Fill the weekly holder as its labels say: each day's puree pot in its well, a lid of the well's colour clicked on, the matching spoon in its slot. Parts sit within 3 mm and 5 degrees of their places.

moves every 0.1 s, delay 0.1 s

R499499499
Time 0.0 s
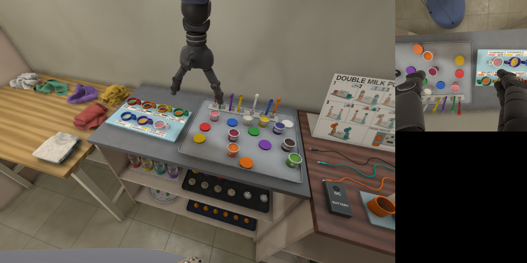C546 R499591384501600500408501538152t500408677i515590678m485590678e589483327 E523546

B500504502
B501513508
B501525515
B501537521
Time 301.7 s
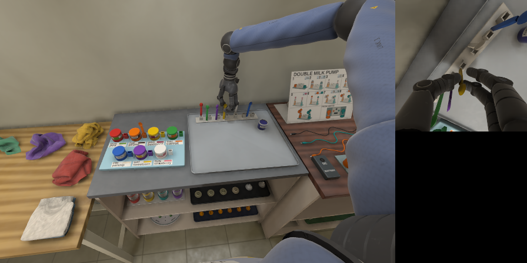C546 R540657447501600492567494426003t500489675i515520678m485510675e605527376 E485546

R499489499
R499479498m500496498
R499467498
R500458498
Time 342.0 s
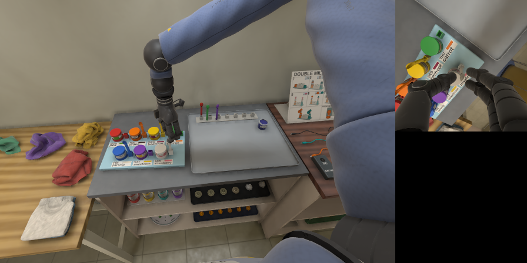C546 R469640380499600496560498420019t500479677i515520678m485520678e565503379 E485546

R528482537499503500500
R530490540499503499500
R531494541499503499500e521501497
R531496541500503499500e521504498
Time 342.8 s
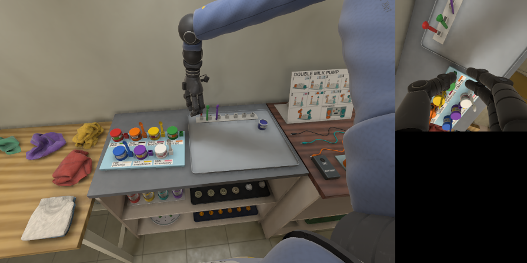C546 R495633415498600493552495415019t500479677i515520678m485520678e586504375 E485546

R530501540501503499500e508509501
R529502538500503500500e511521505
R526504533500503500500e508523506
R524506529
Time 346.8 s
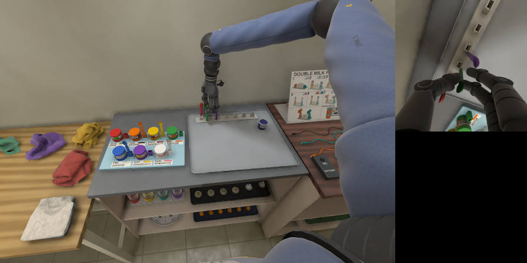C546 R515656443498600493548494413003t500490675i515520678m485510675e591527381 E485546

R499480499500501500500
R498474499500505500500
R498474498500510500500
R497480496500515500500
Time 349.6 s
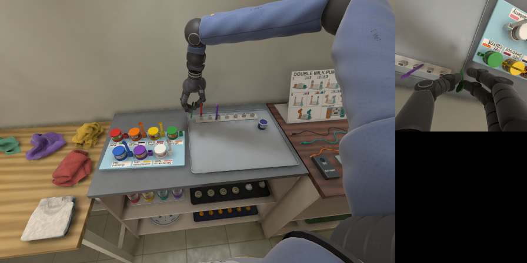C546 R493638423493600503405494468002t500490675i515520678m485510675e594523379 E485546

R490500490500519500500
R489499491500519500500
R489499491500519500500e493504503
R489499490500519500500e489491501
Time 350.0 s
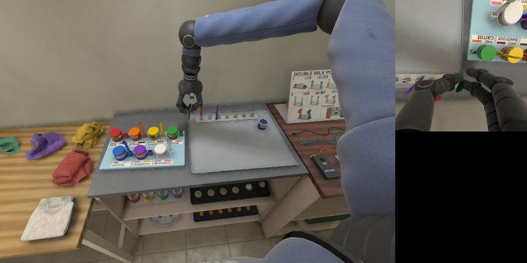C546 R489639420494600505400494497002t500490675i515520678m485510675e591524380 E485546

R489499490500519500500e488489501
R489499490500519500500e490497502
R490500490500519500500
R491501491500519500500
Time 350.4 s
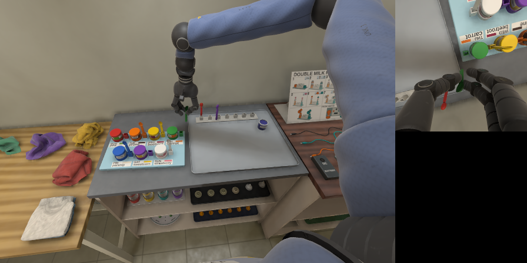C546 R485639416496600507404494526002t500490675i515520678m485510675e587521381 E485546

R490501491500519500500e491504503
R489501491500519500500e484494502
R488501490500519500500e484490501
R489502490500518500500e487498502
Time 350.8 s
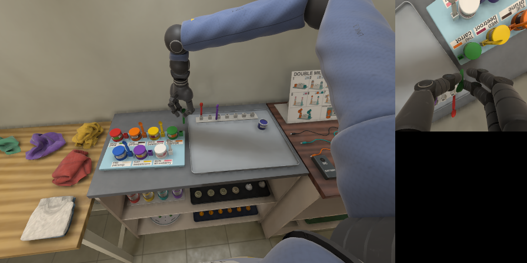C546 R480640413498600508415494552002t500490675i515520678m485510675e581520382 E485546

R490504490500515500500e491505503
R492506493500509500500
R495506495
R498503497
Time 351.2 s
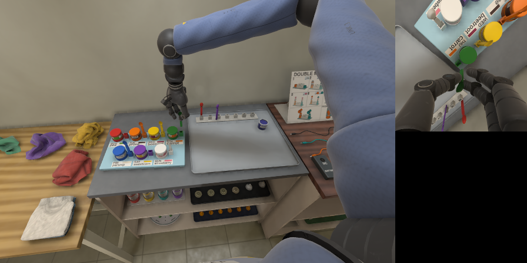C546 R477642410500600508428494570002t500490675i515520678m485510675e577520383 E485546

R499500498
hold
hold
hold
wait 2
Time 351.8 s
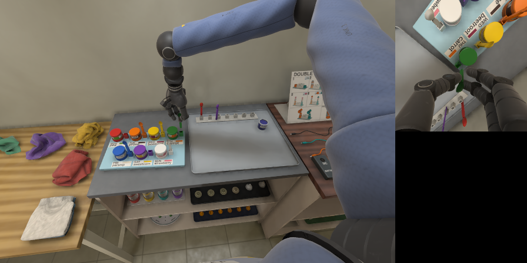C546 R476644409500600508428494570002t500490675i515520678m485510675e576521383 E485546

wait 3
R499501494495500499500
R498504491491500498500
R498506493493500498500
R499506497
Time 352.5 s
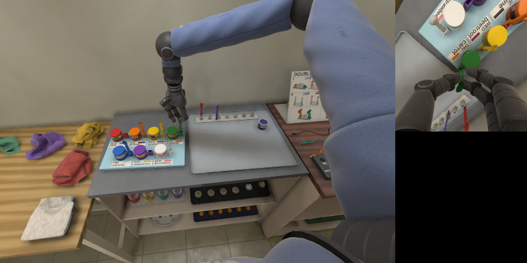C546 R476645407501600500428501570002t500490675i515520678m485510675e574522383 E485546

R500505499
R500505499
R500508498500503500500
R499511499500506500500
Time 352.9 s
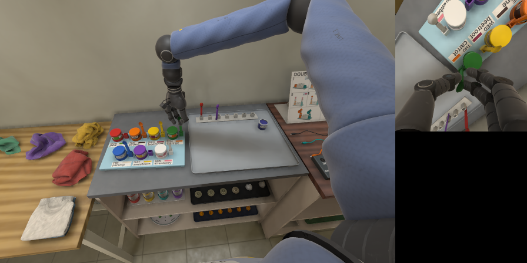C546 R476648407502600499429502570002t500490675i515520678m485510675e573524384 E485546

R499511500501509500500
R499510499501510500500
R499508498500508500500e500506501
R499504499500506500500e499504501
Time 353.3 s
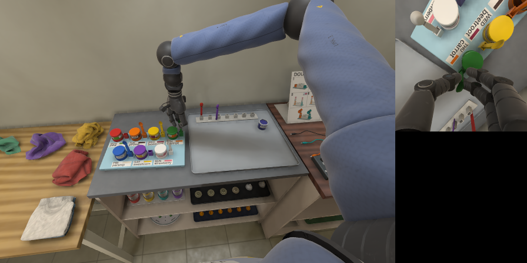C546 R476653407502600499438502579002t500490675i515520678m485510675e573529385 E485546

R499501499
hold
hold
hold
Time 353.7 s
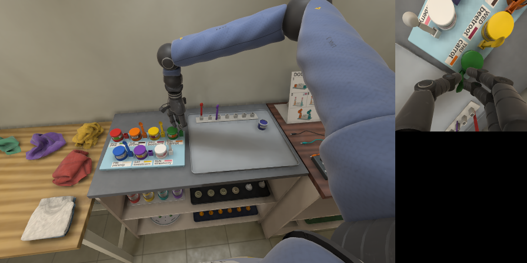C546 R476655407502600499441502581002t500490675i515520678m485510675e573530385 E485546

Rt500501499m500498499
Rt500501500m500499500
Rt500498500i500502500m500501500
Rt500497500i500503500m500503500
Rt500496500i500505500m500504500
Rt500497500i500502500
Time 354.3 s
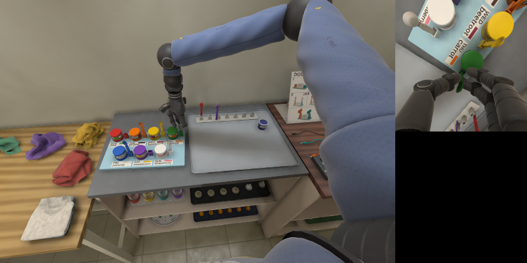C546 R476655407502600499441502581006t500488675i515522678m485511675e573530385 E485546

Rt500493500i500499500m500504501
Rt500493501i500496500m500505502
Rm500505502
Rt500497501m500504502
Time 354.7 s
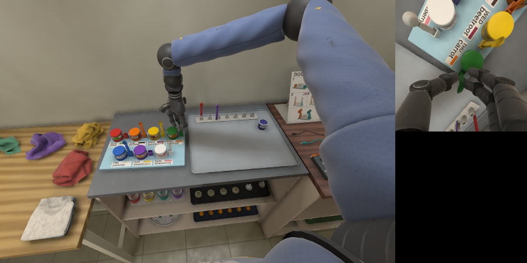C546 R476655407502600499441502581016t500480676i515522678m485517676e573530385 E485546

hold
Rm500502501
hold
R500496499
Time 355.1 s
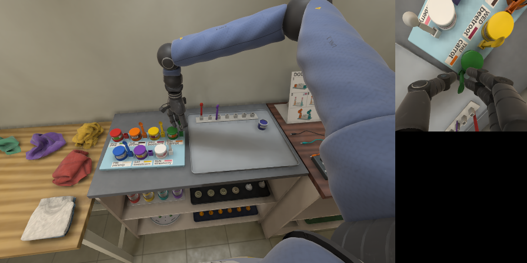C546 R476655407502600499441502581019t500479677i515520678m485519678e573530385 E485546

R500488499
R499478498
R499467498e501477495
R502462502500499500500e499464492
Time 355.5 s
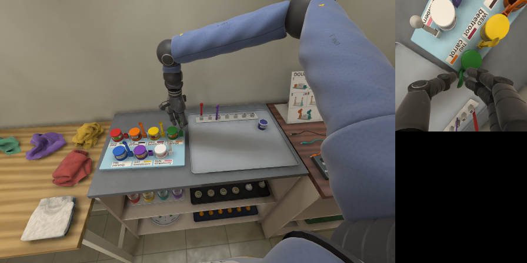C546 R476650407502600499441502581019t500479677i515520678m485520678e574527384 E485546

R511465516501497500500e506467491
R522475530502495500500e514482493
R529487538503494500500e518493495
R531494541503494500500e518498496
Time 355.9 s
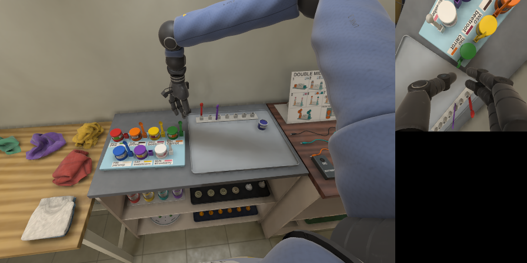C546 R481637414501600500438500578019t500479677i515520678m485520678e577514381 E485546

R531498541503494500500e516501497
R529499538504495500500e514503498
R526500533504495500500e514508499
R522503528503496500500e512514501
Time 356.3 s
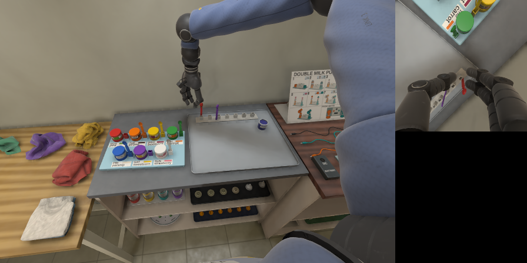C546 R494636432500600504431497573019t500479677i515520678m485520678e584513379 E485546

R517506523502497500500e507514502
R513507517502498500500e503509502
R507506509
R502504503
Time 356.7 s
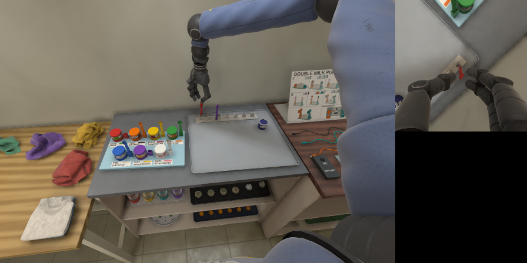C546 R502638443499600507428495569019t500479677i515520678m485520678e588517379 E485546

R500502500
hold
hold
hold
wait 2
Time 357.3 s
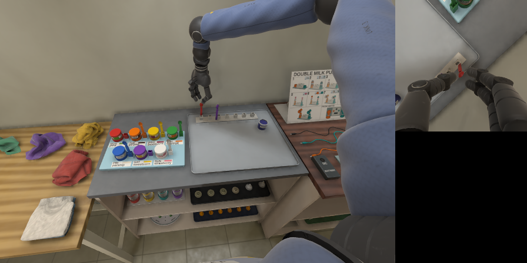C546 R503640445499600508428494569019t500479677i515520678m485520678e588518379 E485546

hold
R499503499500503500500
R499510499500505500500
R499523499500504500500
R499532499
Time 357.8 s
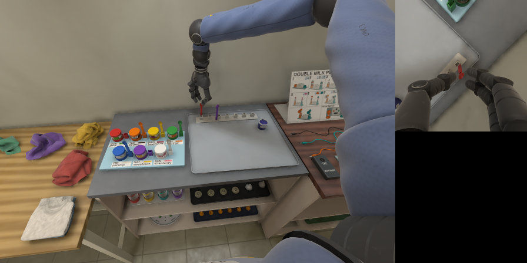C546 R503644445500600508431494572019t500479677i515520678m485520678e588520380 E485546

R500531499e496519505
R500525499
R499512499
hold
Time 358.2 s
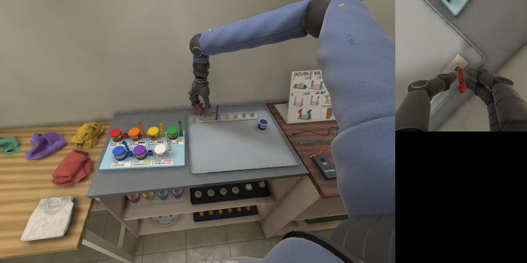C546 R503656445500600507431495573019t500479677i515520678m485520678e586527382 E485546

hold
hold
Rt500502501m500498501
Rt500504499m500495498
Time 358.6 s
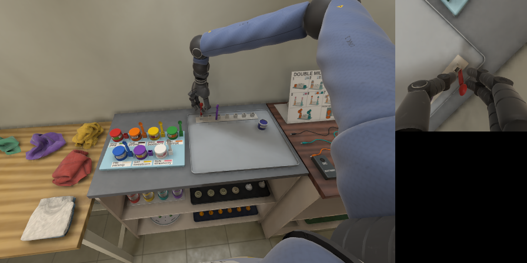C546 R503657445500600508431494573019t500479677i515520678m485520678e586528382 E485546

Rt500505499m500495499
Rt500505498m500495498
Rt500505499m500495498
Rt500504499m500495498
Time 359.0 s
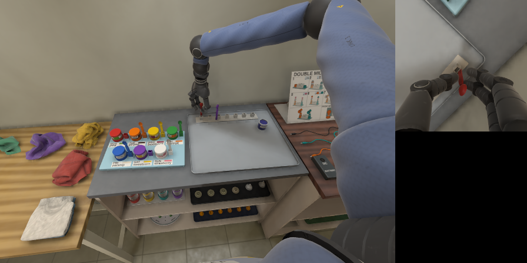C546 R503657445500600508431494573011t500484675i515520678m485515677e586528382 E485546

Rt500504499m500495498
Rt500504499m500496499
Rt500504499m500496499
Rm500496499
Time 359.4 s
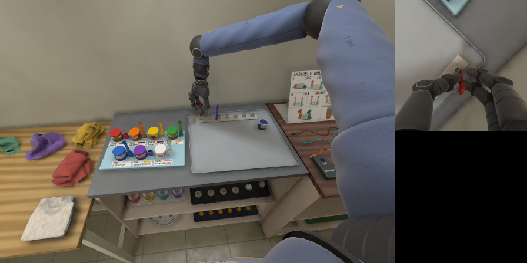C546 R503657445500600508431494573004t500488675i515520678m485510675e586528382 E485546

Rt500503500m500496498
Rm500496498
R500497498
R500489498m500496498
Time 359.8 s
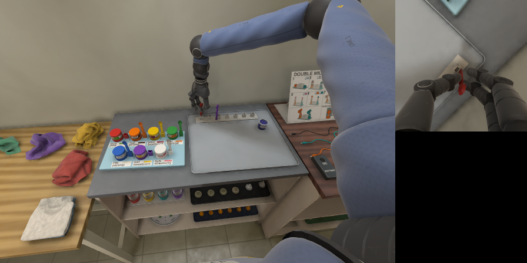C546 R503657445500600508431494573003t500489675i515520678m485509675e586528382 E485546

R499479498
R497472498500495500500
R495470497500489500500e497483497
R491475496500485500500
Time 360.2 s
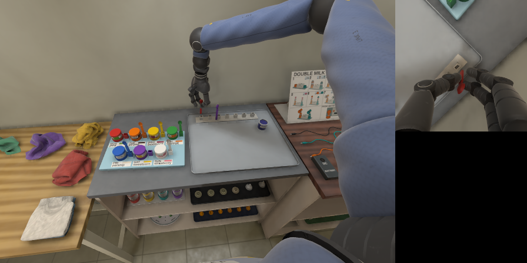C546 R503648445499600508428494569003t500489675i515520678m485509674e588524381 E485546

R486481493500482500500
R482486492500481499500
R480489491500481499500
R479491490500482500500
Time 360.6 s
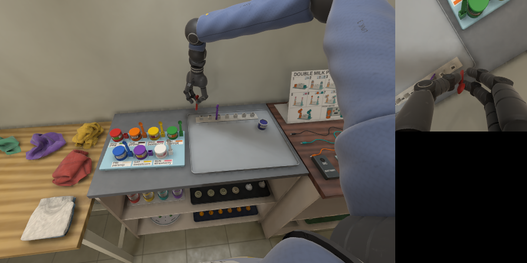C546 R496640442497600507410495544003t500489675i515520678m485509674e584516380 E485546

R479492490500481500500e487493501
R480493490500481500500e486493501
R479494490500481500500e486495501
R479495490500481500500e486497501
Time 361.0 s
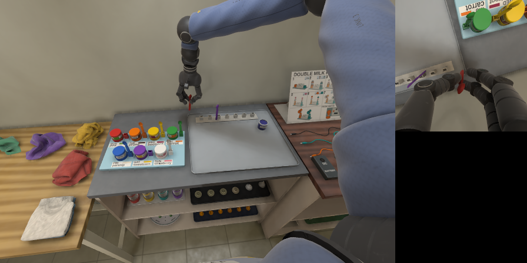C546 R488638438496600506402494520003t500489675i515520678m485509674e580513380 E485546

R479495491500481501500e485496501
R478496490500481501500
R478496489500481500500
R478497489500481500500
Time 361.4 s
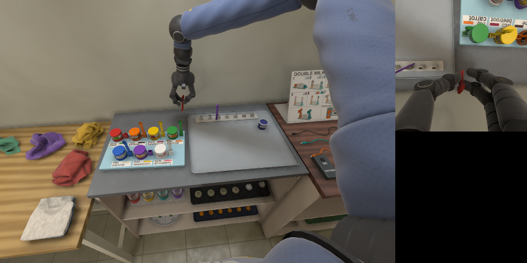C546 R479636435493600505401494491003t500489675i515520678m485509674e574510380 E485546

R478497490500482500500
R479497490500482500500
R479497490500481500500
R479498490500481500500e480495500
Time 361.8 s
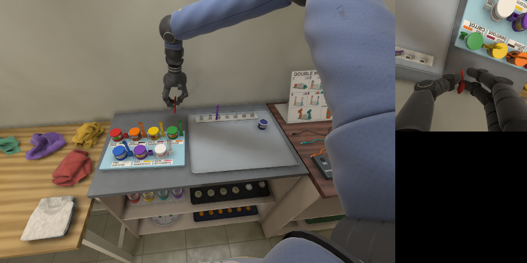C546 R470636431493600502407494464003t500489675i515520678m485509674e567508380 E485546

R479498490500481500500
R478498490501481500500
R478498490501481501500
R478498490500481501500
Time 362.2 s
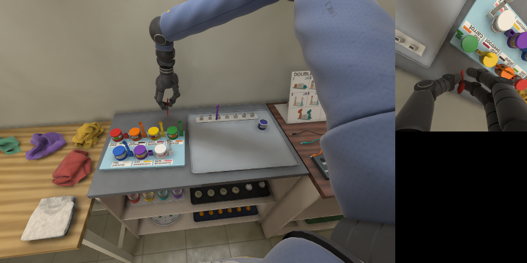C546 R461636427492600501421494439003t500489675i515520678m485509674e559505380 E485546

R479498491500481500500
R478499490500481500500e474496498
R478499490500481500500e475497498
R478498489500481500500e481508502
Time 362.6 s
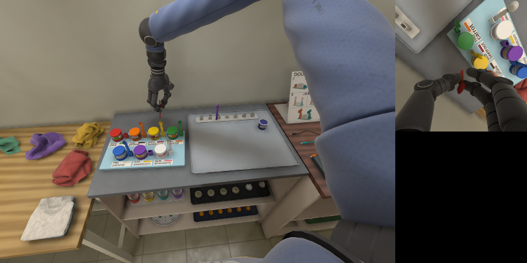C546 R452636423492600498442494419003t500489675i515520678m485509674e550503379 E485546

R479498490500481500500e483512503
R480500491500482500500
R478499490501482500500
R477498489501481500500
